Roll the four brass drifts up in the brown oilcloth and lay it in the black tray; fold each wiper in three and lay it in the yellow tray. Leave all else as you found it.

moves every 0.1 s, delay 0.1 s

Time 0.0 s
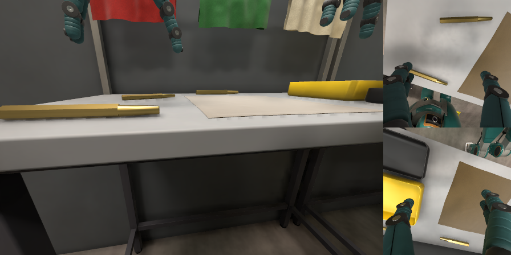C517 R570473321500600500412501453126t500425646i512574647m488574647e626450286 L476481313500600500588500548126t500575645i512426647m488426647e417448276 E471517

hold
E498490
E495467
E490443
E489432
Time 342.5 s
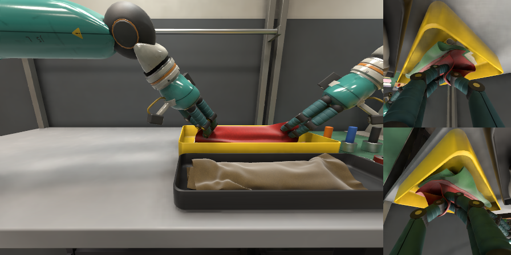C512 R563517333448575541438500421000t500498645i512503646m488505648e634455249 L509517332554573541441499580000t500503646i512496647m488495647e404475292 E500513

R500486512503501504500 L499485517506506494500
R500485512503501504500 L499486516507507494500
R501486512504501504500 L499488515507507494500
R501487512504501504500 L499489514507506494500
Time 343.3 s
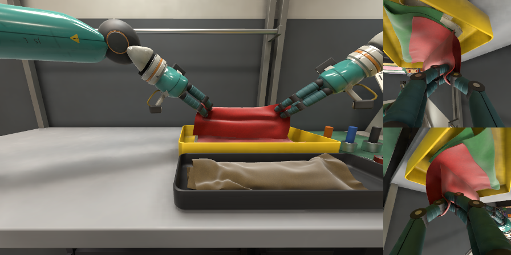C512 R563506343440564549437500423000t500498645i512504647m488505647e634456250 L509506345572555542455492589000t500503646i512496647m488495647e399475289 E500513

R500497502 L499498503502501498500
hold
R500500500
hold
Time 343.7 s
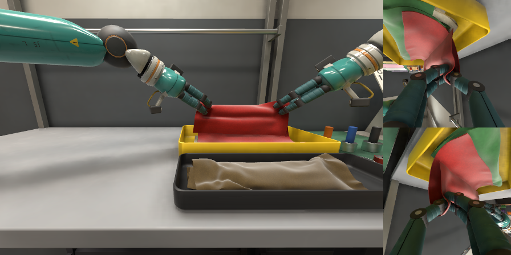C512 R563504345439562550437500423000t500498645i512504647m488504647e634456250 L508505347575551542457490590000t500503646i512496647m488495647e398476288 E500513

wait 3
R500502500 L501503499499500501500
R500504500499500499500 L501506499499501502500
R500507499498500498500 L500508499499501503500
R499507498498500498500 L500509498498501503500
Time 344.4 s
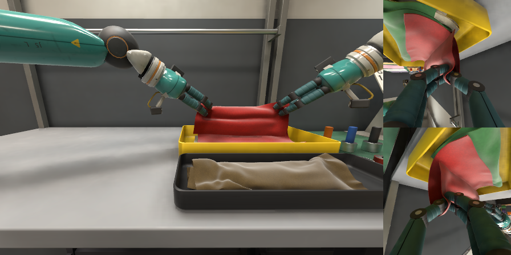C512 R564505345440562550437500423000t500498645i512504647m488504647e634456251 L509506346574553541457491590000t500503646i512496647m488495647e399476289 E500513

R499508496498500498500 L500509497498501503500
R500508495498500498500 L500508496498501503500
R500507494498500498500 L500507495497501504500e502494502
R500507494498500498500 L500506494497501504500
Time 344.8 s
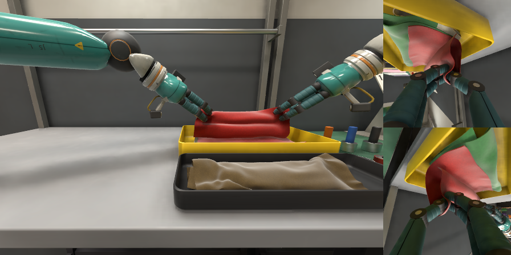C512 R563509343442566548437500423000t500498645i512504647m488504647e634456251 L509510345572557538459491591000t500503646i512496647m488495647e400476289 E500513

R500507494498500498500 L500506494497501503500
R500507493498500498500 L500506494497501503500
R499506493499500498500 L500506493497501504500
R500506493499500497500 L500506492497501504500
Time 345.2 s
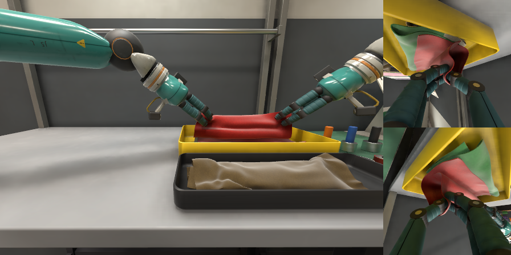C512 R567516341444569547435499424000t500498645i512504647m488504647e636460250 L512517343570563534462493592000t500503646i512496647m488495647e403479293 E500513

R500506493498500497500 L500506492497501503500
R500506494498499498500 L500505493497501503500
R500507494498499498500 L500505493497501503500
R500507493498499498500 L501505493497500503500
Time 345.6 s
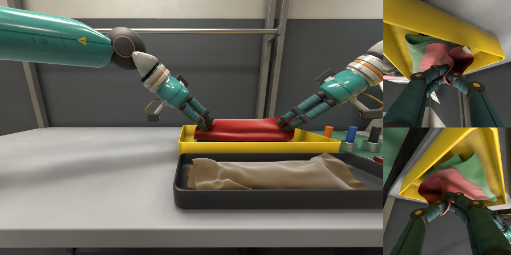C512 R567519337447572544436500423000t500498645i512503646m488504648e636460250 L512520340567568529464496593000t500503646i512496647m488495647e404478293 E500513

R500506494498499498500 L500505493497500503500
R500505495498500498500 L500504494497501503500
R500504496498500498500 L500504496
R500502498 L500502497499500502500
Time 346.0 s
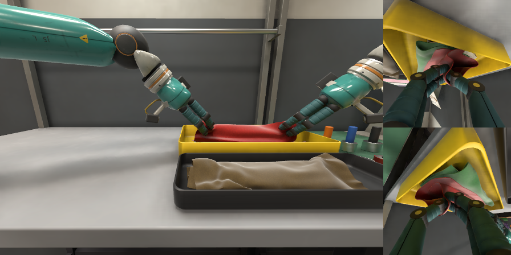C512 R566522335449575542436500423000t500498645i512503646m488505648e636460249 L512522337565572526464498593000t500503646i512496647m488495647e405477294 E500513

R500501499
L500500500
hold
hold
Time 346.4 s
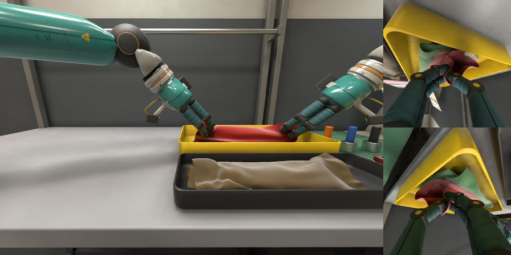C512 R567523334449575542437500423000t500498645i512503646m488505648e636460249 L512523336564573526464498593000t500503646i512496647m488495647e406477294 E500513

hold
R500500499 L500500497499500500500
R500501497 L500501495499500501500
R500501496 L499501494499500502500
R500501497 L500501494499500502500
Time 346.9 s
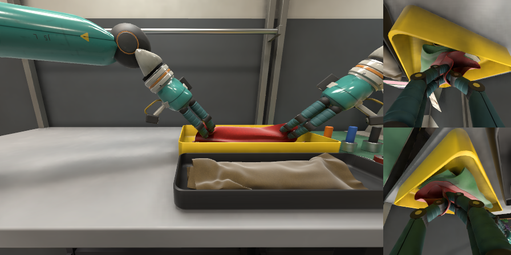C512 R567523334449575542437500423000t500498645i512503646m488505648e636460249 L512523335563574525464499593000t500503646i512496647m488495647e406477294 E500513

R500501497 L500501495498500501500
R500502497 L500501495498500501500
R500501498
hold
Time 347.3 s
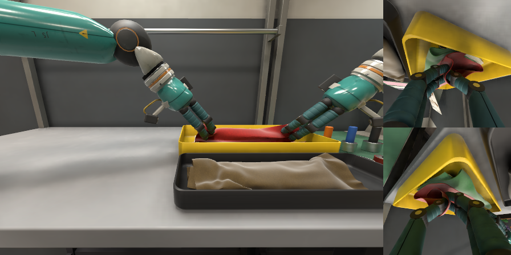C512 R566523332449575542437500423000t500498645i512503646m488505648e636460248 L512523333562575523464500593000t500503646i512496647m488495647e406477294 E500513

L500500500
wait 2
R501500500t500517490i500487493m500484492 L499500500t500482490i500514493m500515493
R502500500t500506495i500496496m500494495 L498499500t500493495i500505496m500505496
R503499500t500491499i500508499m500506498 L497499501t500507499i500493499m500494499
R503499501t500485500i500512500m500511499 L497500501t500513500i500488500m500489499
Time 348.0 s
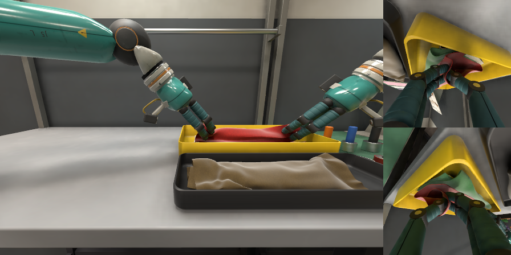C512 R567523332449575541437500423000t500498644i512504646m488505647e636460248 L511523333562575523464500593000t500504645i512496646m488495647e406477294 E500513

Rt500484501i500512501m500512500 Lt500515501i500488500m500489500
Lt500510501
R500500500t500497501i500503501m500503501 Lt500503500i500497500m500497500
hold
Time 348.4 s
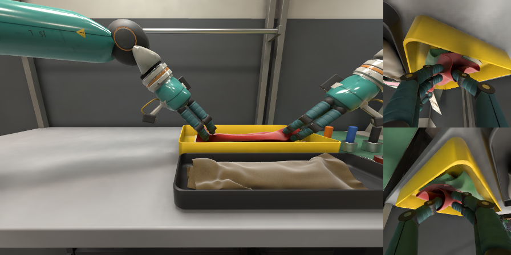C512 R568523333449575541437500423018t500482646i512517647m488517647e637460248 L511523333561575523464500593017t500518645i512483646m488484646e405476294 E500513

Rt500502499i500498499m500498499
Rt500507497i500494498m500494498 Lt500497499i500501500m500501500
R501500500i500494498m500494498 L499499500t500494498i500503499m500504499
R504498499500500499500t500505499 L496498499500500501500t500493498i500504499m500505499
R509496499499500499500t500501500i500499500m500498500 L493497498500499501500t500502501i500500501m500499501
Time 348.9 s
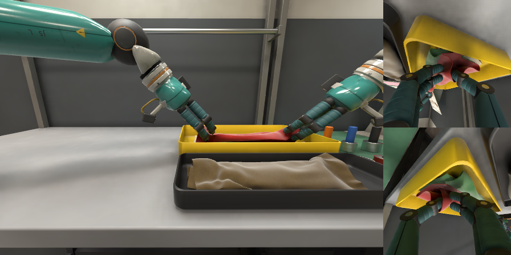C512 R568523333449575541437500423007t500488643i512512645m488512645e637460248 L510523333561575523464500593012t500514644i512485646m488486646e405476294 E500513

R512492500499500499500t500499501m500500501 L489495499499498501500i500498501
R514489500499499498500t500498501i500501501m500501501 L487492500499498502500m500497501
R510486501498498497500 L488489500499499503500
R505486502497497496500t500498501i500501501m500501500 L492488500499499503500
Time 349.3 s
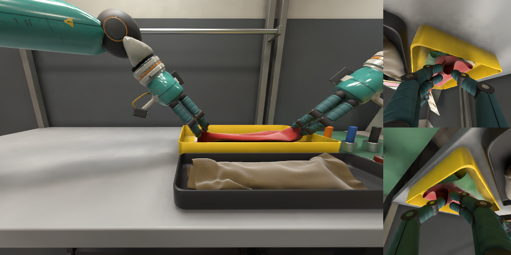C512 R573518332451578539438500422008t500487644i512512646m488512646e637457245 L505520332558578524462500592016t500517645i512484647m488484647e402473292 E500513

R501486502497496495500t500496502i500504501m500504501 L495487501498500504500e502485501
R500486502497496495500 L498487501498501506500
R499486502497495495500t500497501 L500486501498501506500
R499487502497495495500m500502500 L500487501497501506500
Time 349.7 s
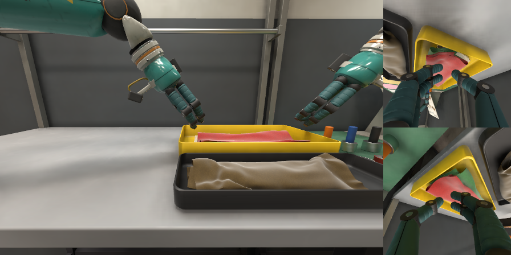C512 R574513333454582533442501419014t500484646i512515646m488515647e636457247 L504515333553582522462500593016t500517645i512484647m488484647e403468292 E500513

R499487502497495495500 L499487502497500506500
R499488501496495495500 L500487502498501506500
R499488501496495495500e494495511 L501486502498501506500
R498489501497496495500 L501486502498501506500
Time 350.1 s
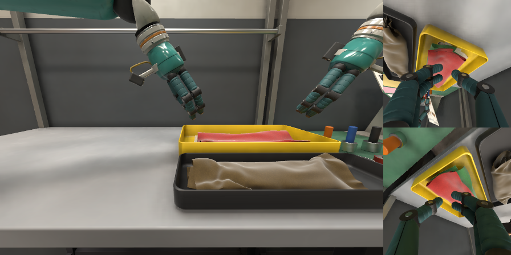C512 R574507333459588525449500414016t500483646i512516647m488516647e634456253 L504508333546587518464500593016t500517645i512484647m488484647e408462295 E500513

R499490501497496495500 L500488502498500506500
R499493501497496496500 L500491501498500505500
R499494501498497497500 L500492502498501504500
R499496500499498498500 L500495501
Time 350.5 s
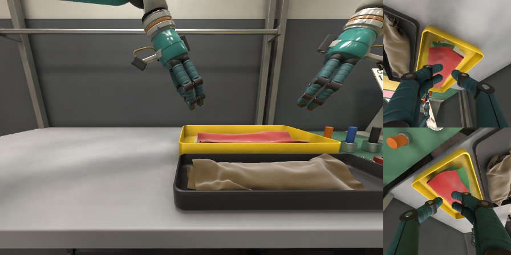C512 R570500333462591519455500411016t500483646i512516647m488516647e630451257 L500500333539591516463500593016t500517645i512484647m488484647e409455293 E500513

L500497500
R500499501500500499500
hold
R500500500
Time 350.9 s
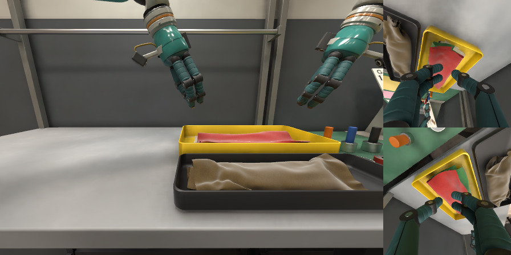C512 R570499333464591518456500410016t500483646i512516647m488516647e629451259 L500499333538591515463500593016t500517645i512484647m488484647e410454294 E500513

R500499499t500496500i500504500m500504500 L500499500t500504500i500496500m500496500
R498495497501501501500t500488500i500512500m500512500 L496495498500499500500t500513500i500488500m500488500
R496489493501502502500t500480500i500520500m500520500 L490489495501497498500t500520500i500480500m500480500
R494483489502502503500t500475500i500525500m500525500 L484484491502496497500t500525500i500475500m500475500
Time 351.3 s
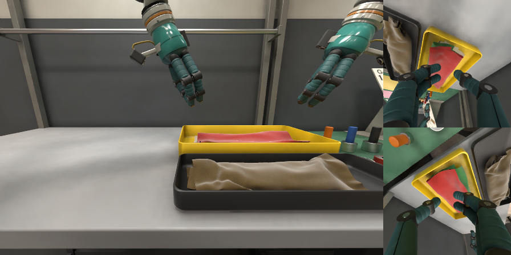C512 R569497332463591519454500411037t500472646i512526647m488526647e630450257 L498497332539591516461500592037t500528646i512474647m488474647e408453292 E500513

R491480486502503504500t500473500i500528500m500528500 L480481488502496496500t500527500i500473500m500472500
R490480484502503505500t500477500i500524500m500524500 L478480486501496496500t500523500i500476500m500476500
R488481483502503505500t500485499 L477482485501495496500m500484499
R486483482502503505500 L476484484502495496500i500492499
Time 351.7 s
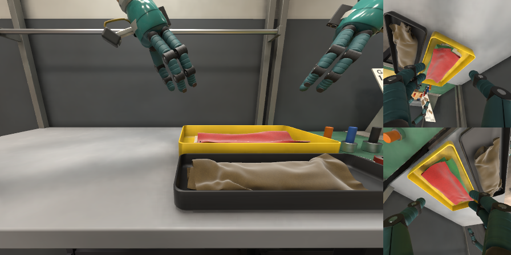C512 R565488325458587524450500413094t500444646i512555647m488555647e632447251 L489489326543588522455500589095t500556646i512445647m488445647e397450285 E500513

R484485481503503505500 L475486483502496495500
R483488481503503504500 L475487483502496495500
R482489481502503504500 L475488482502496496500
R481490482502503505500 L475490482502496496500
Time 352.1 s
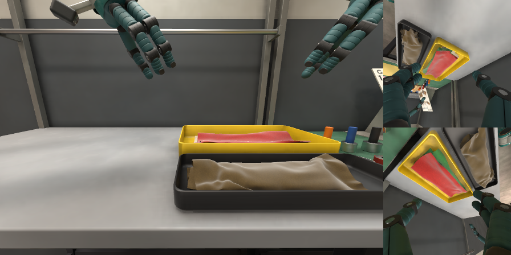C512 R558483318454584529447501415099t500441645i512557647m488557647e633446246 L480483320547584527450500587099t500558646i512442647m488442646e387449276 E500513

R481491482502503505500 L475492481502496496500
R482493484502502504500 L477493483502496496500
R483496486502501503500 L480495485502497497500
R487498490501501502500 L485497489501498498500
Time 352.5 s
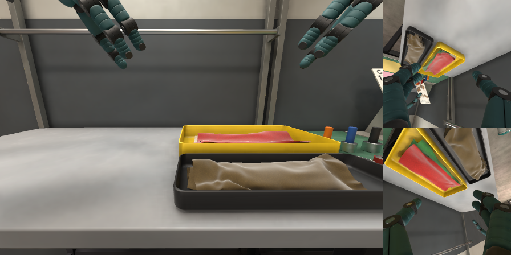C512 R549479311450580534443500418099t500441645i512557647m488557647e634444242 L469480311550580534444500583100t500559646i512442646m488442646e374447259 E500513

R492499493501501501500 L490498492501498498500
R496500497 L495499496
R499500499500500501500
hold
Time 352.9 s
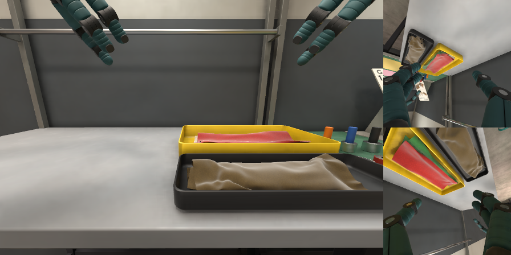C512 R547479309450579536442501418099t500441645i512557647m488557647e634444241 L466479309551579535443500582100t500559646i512442646m488442646e372446254 E500513

R500500500
hold
hold
hold
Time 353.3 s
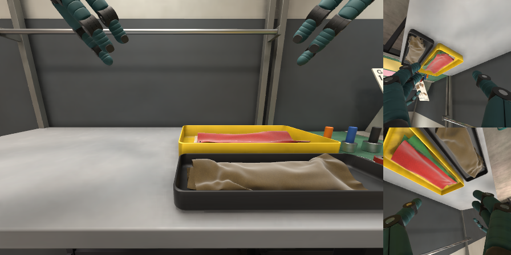C512 R547479309449579536442500418099t500441645i512557647m488557647e634444241 L466479309551579535443500582100t500559646i512442646m488442646e372446254 E500513

hold
hold
hold
hold
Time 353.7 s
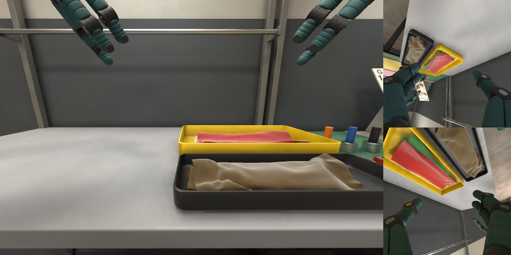C512 R547479309449579536442500418099t500441645i512557647m488557647e634444241 L466479309551579535443500582100t500559646i512442646m488442646e372446254 E500513

done
